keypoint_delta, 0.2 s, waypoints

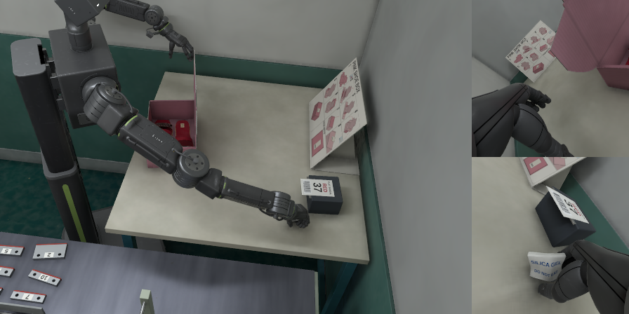R 270 1232 906, 3 100 -2, 83 -1 55, 13, tips 12 28 105, 17 55 106, 3 51 105, -10 52 102, -23 53 92. L -179 1057 1629, 10 99 -3, -94 11 31, 81, tips 13 8 104, 18 -87 105, 4 -87 105, -11 -87 102, -23 -86 87. Base. Camera 2045, 4 71 70, 100 -6 0

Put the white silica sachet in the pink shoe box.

R500501500493500495506500504t500493500i500503499m500504500r500504500l500504500 L500500500504499498496500501t500500500i500500500m500500500r500500501l500500501 B500500500
